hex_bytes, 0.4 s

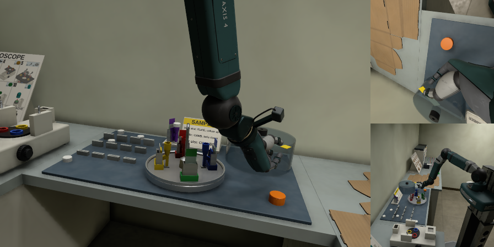R 246 218 618, 73 2 69, 8 99 -11, 7, tips 15 31 125, 16 62 125, 6 44 74. Base. Camera 313, 2 26 97, 100 -7 0

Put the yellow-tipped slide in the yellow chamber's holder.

7F97F8938800800800ECE800800800800800800800800800800800800
